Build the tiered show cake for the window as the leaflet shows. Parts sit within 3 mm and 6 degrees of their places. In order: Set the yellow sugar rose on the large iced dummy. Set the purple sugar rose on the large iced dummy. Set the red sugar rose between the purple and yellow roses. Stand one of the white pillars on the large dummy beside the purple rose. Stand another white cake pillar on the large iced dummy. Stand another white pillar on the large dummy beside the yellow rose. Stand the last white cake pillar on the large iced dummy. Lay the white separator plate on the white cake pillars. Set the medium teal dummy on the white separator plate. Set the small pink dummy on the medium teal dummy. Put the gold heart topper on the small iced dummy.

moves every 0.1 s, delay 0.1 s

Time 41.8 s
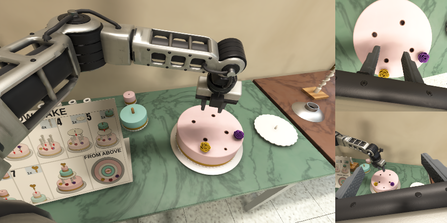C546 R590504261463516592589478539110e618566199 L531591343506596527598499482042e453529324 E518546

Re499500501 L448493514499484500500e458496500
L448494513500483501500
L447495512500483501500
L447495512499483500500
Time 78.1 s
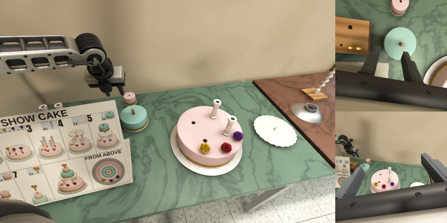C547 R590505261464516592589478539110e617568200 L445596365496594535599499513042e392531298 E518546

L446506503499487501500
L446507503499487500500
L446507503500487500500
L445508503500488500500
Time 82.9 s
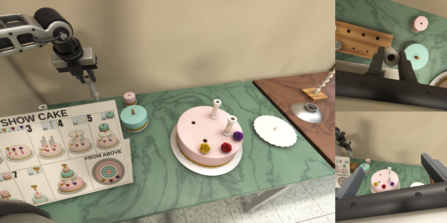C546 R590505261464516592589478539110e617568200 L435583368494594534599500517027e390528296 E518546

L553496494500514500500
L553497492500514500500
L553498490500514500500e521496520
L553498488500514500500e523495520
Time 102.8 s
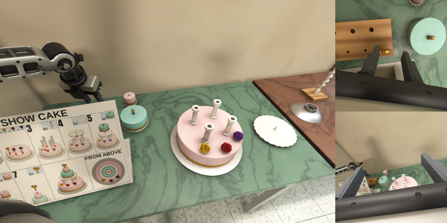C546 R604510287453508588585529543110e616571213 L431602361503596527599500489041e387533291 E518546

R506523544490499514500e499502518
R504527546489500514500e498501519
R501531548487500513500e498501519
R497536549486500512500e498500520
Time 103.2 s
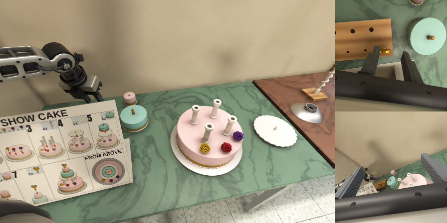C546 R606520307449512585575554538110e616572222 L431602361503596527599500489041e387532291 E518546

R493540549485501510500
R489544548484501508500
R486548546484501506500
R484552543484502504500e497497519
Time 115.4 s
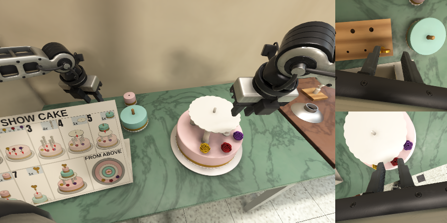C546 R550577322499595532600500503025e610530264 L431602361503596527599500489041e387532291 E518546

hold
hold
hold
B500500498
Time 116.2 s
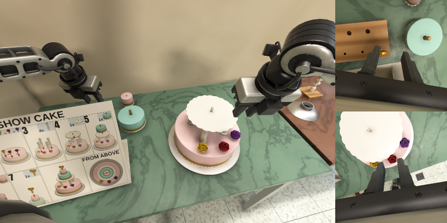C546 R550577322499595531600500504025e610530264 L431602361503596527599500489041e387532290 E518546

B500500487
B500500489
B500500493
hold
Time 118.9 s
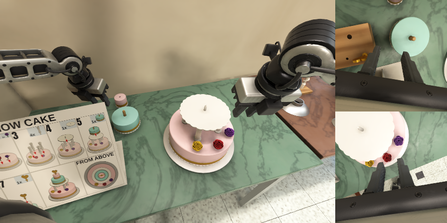C546 R550577322499595531600500504025e610530264 L440608362508597525598497481041e392532298 E518546

Re500500501 L528519507500510499500e523491524
Re500500501 L522516509501509500500e523488522
Re499500500 L516511509502507501500e522488518
L510507509502506502500e518490514
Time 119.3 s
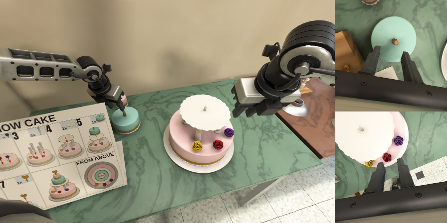C546 R550577322499595531600500504025e610530264 L451616365511597524594497467041e402527307 E518546

L505504508502504502500e514491510
L502502505502502501500e509492506
Le503497502
L500500500
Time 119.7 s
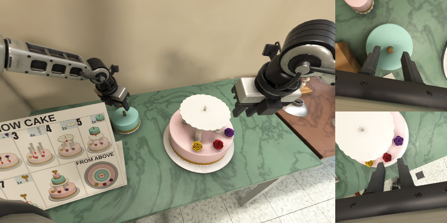C546 R550577322499595531600500504025e610530264 L453617368511596526593500463041e406524310 E518546

hold
hold
R504500496500501500500 L500507500500500500487e501506501
R509500491500503500500 L500514500e501514502
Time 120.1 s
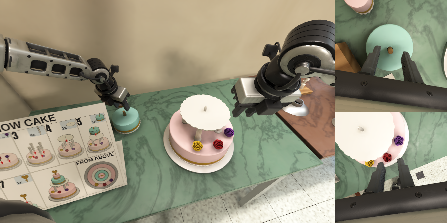C546 R551577322499595531600500503025e611530264 L453618368511596526593500463028e406525310 E518546

R518499483499505500500 L501518500e500518502
R525499476499508500500 L500519501500500500500e502517501
R528500473499509500500 L500517500e502516501
R527500475499508500500 L500511500e501509500
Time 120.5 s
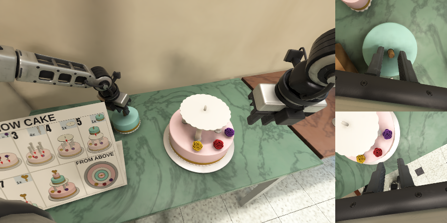C547 R561576312502595531600500493025e618529254 L453626368511596525593500462028e406532311 E518546

R520500481499506500500 L499506500e500505500
R512501487499504500500 L500502500
R506500494
hold
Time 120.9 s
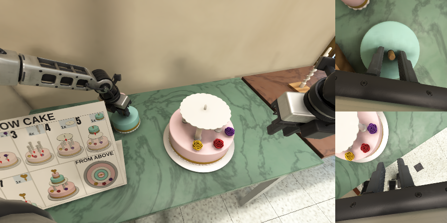C547 R567576306504595529599500486025e622529246 L453626368511596526593500462028e406533311 E518546

hold
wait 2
L500500500500500500472
hold
hold
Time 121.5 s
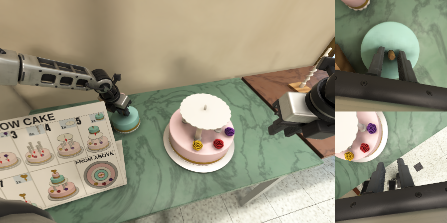C546 R567576306504596529599500486025e622529247 L453626368511596526593500462011e406533311 E518546

hold
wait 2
L500495500
L500488500
L500475501
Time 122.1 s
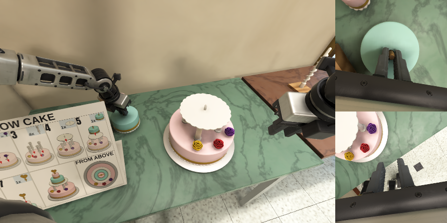C547 R567576306504596529599500486025e622529246 L453624368510596526593500463011e406532310 E518546

L501463500500501500500
L503453499500502500500
L507448498500503500500
L513447497500503500500e497479496
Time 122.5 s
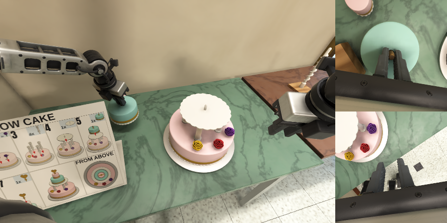C547 R567576306504596529599500486025e622529247 L454605368511596525592500460011e401525306 E518546

L520448495500503500500
L528452492500504500500
L533457490500504500500
L538462489500504500500
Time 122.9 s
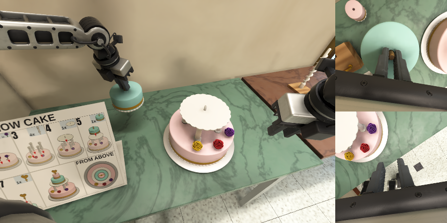C546 R567576306504596529599500486025e622530247 L465585365512596525589500455011e403518307 E518546

L543467489500504500500
L547472487500504500500
L548476486500504500500e530482513
L550480486500504500500e533483513
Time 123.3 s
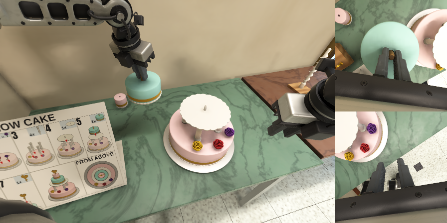C547 R567576306504596529599500486025e622530247 L485572359513596524586501450011e414511313 E518546

R500500500 L551483486500504499500e537487513
L552488485500504499500e538489511
L553491485500504500500
L553494485500504500500
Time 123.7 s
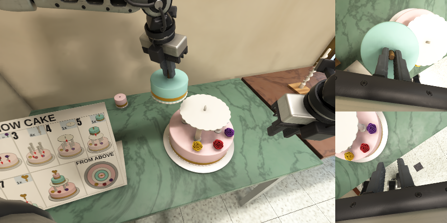C547 R567577306504596529599500486025e622530247 L508567353515596523583500445011e432506318 E518546

L552499485500504500500
L549503486500504499500
L543507487500503499500
L529509492
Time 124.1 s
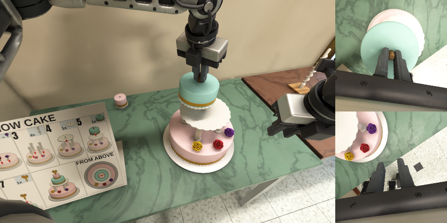C547 R567577306504596529599500486025e622530247 L529568347516596522580500440011e450506320 E518546

L515509496
L505505498500501500500
L501501500
hold
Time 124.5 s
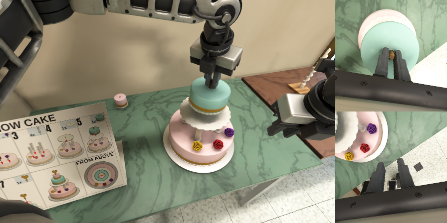C546 R567577306504596529599500486025e622530247 L533571346517596521579500439011e454508320 E518546

hold
L499505499
L498509499
L499511500
L500511500
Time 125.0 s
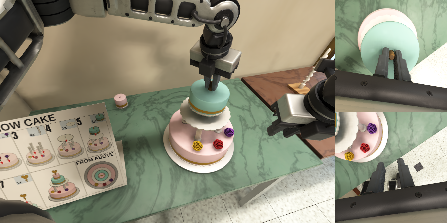C547 R567577306504596529599500486025e622530247 L533574346517596521579500439011e454509321 E518546

L500514500e503504501
L500515500e503504501
L500512500e501504501
L500507499
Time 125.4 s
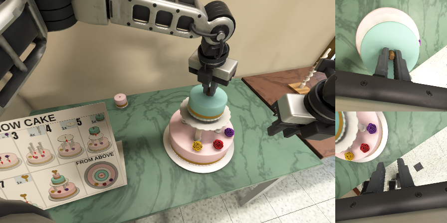C547 R567577306504596529599500486025e622530247 L533580346516596521579500439011e455511321 E518546

L500503499
hold
hold
L499501500500500500517
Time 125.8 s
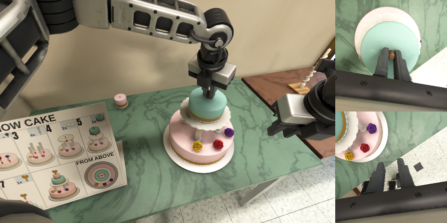C546 R567577306504596529599500486025e622530247 L533581346517596522579500439011e455512321 E518546

hold
hold
hold
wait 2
L500496500500500500540
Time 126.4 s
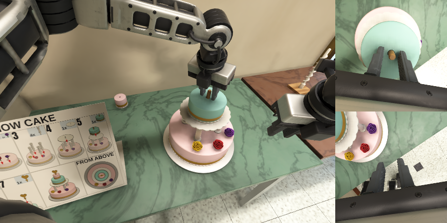C546 R567577306504596529599500486025e622530247 L533581346517596522579500439028e455512321 E518546

L501491500500500500540
L500482500500500500540
L499475501500499500513
L493471505501498500500
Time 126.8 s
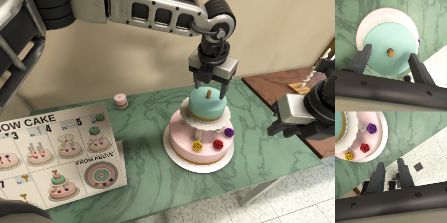C546 R567577306504596529599500486025e622530247 L533574346517596522580500440076e454509321 E518546

L485472510501497500500
L471484517502495499500
L461498524502494499500
L456509528502493499500
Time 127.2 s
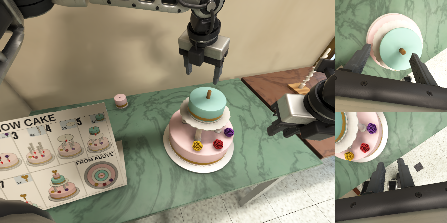C546 R567577306504596529599500486025e622530247 L521567353516595526584501445076e443506320 E518546

L455516528503492499500e467507498
L456520527503492499500e469508497
L456522526503492499500
L457525526503492500500
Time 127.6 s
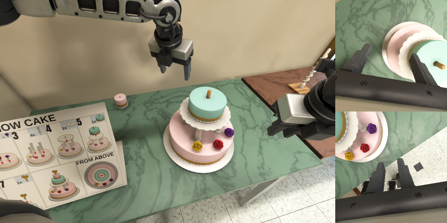C546 R567577306504596529599500486025e622530247 L502575365514594532590501456076e429510319 E518546

L458526526503491500500
L459526526503491499500
L459527525503491499500
L459528525504492499500
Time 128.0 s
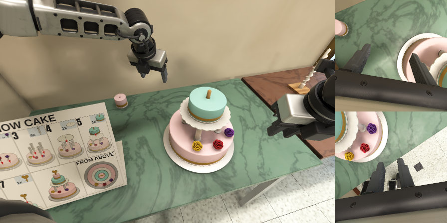C546 R567577306504596529599500486025e622530247 L484587376511592537595502468076e420517317 E518546

L459529525504492499500e485513495
L459530525503491499500e490514497
L461530524503491499500e493514498
L461531524504492499500
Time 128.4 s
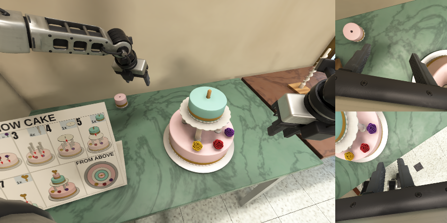C546 R567576306504596529599500486025e622530247 L466600387507590543598502481076e415523316 E518546

L461531524504492499500
L462532523503492499500
L464533522503493499500
L467532520503494499500
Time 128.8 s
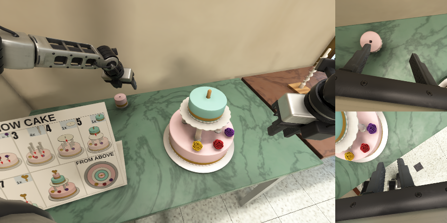C546 R567576306504596529599500486025e622530247 L449614397503588548600501492076e415532316 E518546

L471530517502495500500
L481523512502496500500
L491515507
L496507503
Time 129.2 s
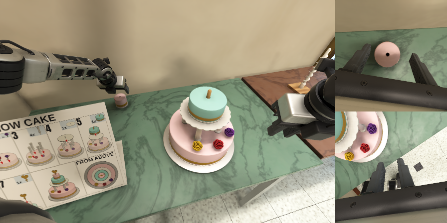C547 R567577306504596529599500486025e622530247 L440624402501587550600500498076e418540316 E518546

hold
hold
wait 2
L501506499
L501514499500499500500
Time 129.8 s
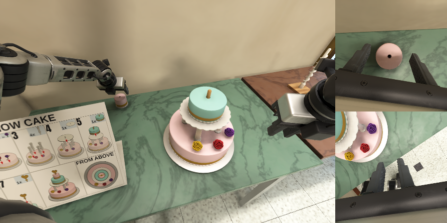C546 R567577306504596529599500486025e622530247 L440626402501587550600500498076e419541317 E518546

L500521500
L499523500
L500520500
L500514500
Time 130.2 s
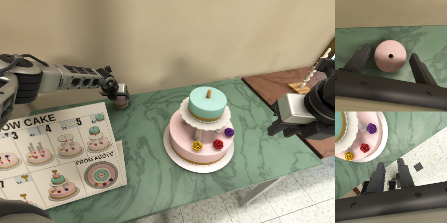C546 R567577306504596529599500486025e622530247 L440635402500587550600500499076e423548317 E518546

L500507500
hold
hold
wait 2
L500500500500500500475
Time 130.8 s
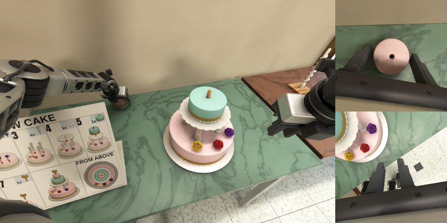C546 R567577306504596529599500486025e622530247 L440637402500587550600500499076e424549317 E518546

hold
hold
hold
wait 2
L500490500
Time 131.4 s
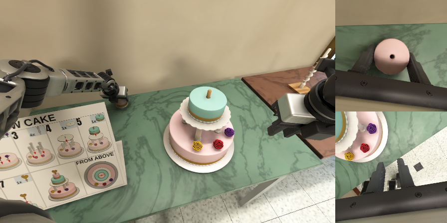C546 R567577306504596529599500486025e622530247 L440637402500587550600500499060e424549317 E518546

L501480499
L507472496500502500500
L515469491500504500500e487471500
L523465487500505500500e487468498
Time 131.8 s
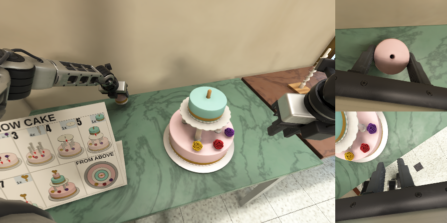C547 R567577306504596529599500486025e622530247 L443626400502586550600500496060e418540317 E518546

L529463482499505500500e487471496
L533463480499506500500
L534463480500507500500
L535464479500507500500
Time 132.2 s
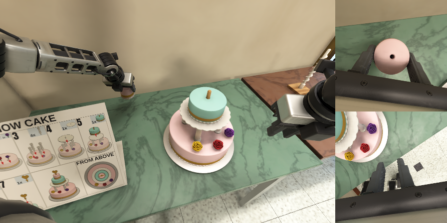C546 R567577306504596529599500486025e622530247 L457610392506587550599500487060e413529315 E518546

L536465479500507500500
L536467479500507500500
L537467478499508499500
L538467478499508500500e507482501
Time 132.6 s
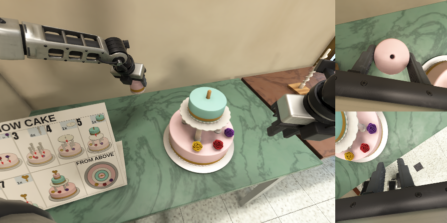C546 R567577306504596529599500486025e622530247 L473595383512587549597500476060e413522314 E518546

L538468478500508500500e510481502
L538469478500508500500
L538469477500508500500
L539470477500507500500
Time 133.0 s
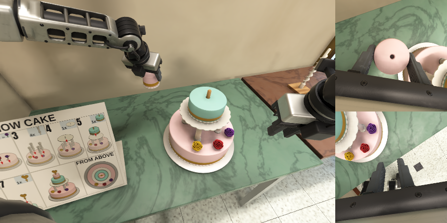C546 R567577306504596529599500486025e622530247 L489581373517587547593501464060e418514315 E518546

L539471477500507500500
L539472476500508500500e520483503
L540473476500508500500e522481502
L541474476499507500500
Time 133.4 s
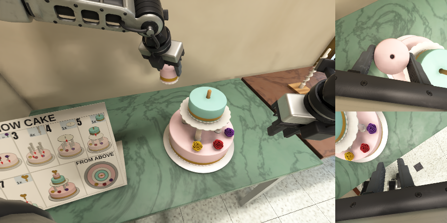C546 R567577306504596529599500486025e622530247 L507568363522586545589501454060e427507317 E518546

L541475475499507500500
L542479474500506500500
L542484475500506499500
L537495478500505499500
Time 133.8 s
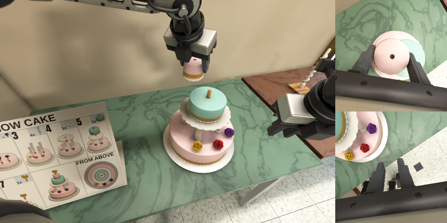C546 R567577306504596529599500486025e622530247 L525559352527587542584500446060e440502318 E518546

L529506483500504500500e524498501
L517512490500503500500e515501501
L507512496
L501509499500501500500
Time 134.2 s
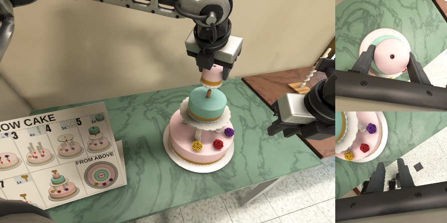C546 R567576306504596529599500486025e622530247 L533563347528587541582500442060e447502318 E518546

hold
hold
hold
L500505500
L500511500
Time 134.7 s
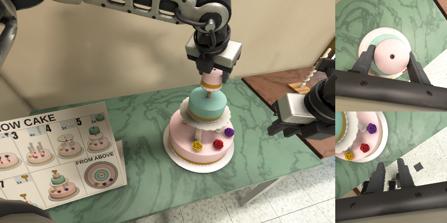C546 R567576306504596529599500486025e622530247 L533564346529587541581500442060e447503319 E518546

L501513499
L500513499
L500515500
L500518500
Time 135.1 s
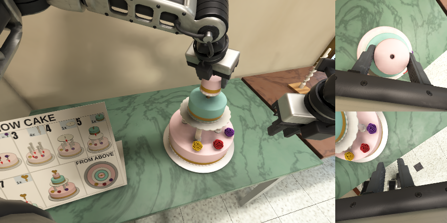C546 R567576306504596529599500486025e622530247 L534570346529587541581501442060e448505320 E518546

L500515500
L500509500
L500504500
hold
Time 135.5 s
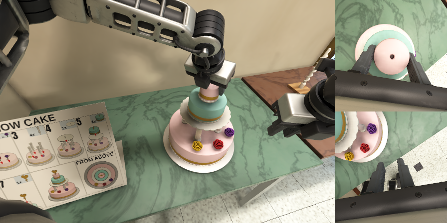C546 R567576306504596529599500486025e622530247 L534575346529587541581500442060e449508321 E518546

hold
L500501500500500500516
hold
hold
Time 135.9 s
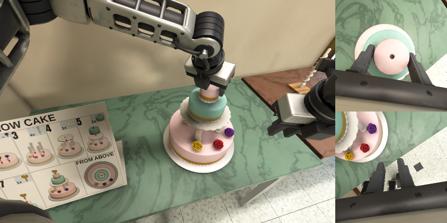C546 R567576306504596529599500486025e622530247 L534575346529587541581500442076e449508321 E518546

hold
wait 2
L500495500
L500488500
L499478500
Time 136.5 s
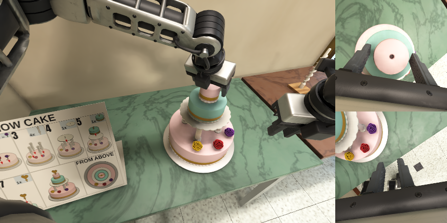C547 R567576306504596529599500486025e622530247 L534573346529587541581500442076e448507320 E518546

L498471500e495485495
L491467501499498500500e490482493
L481468501498495500500
L466477502497493500500
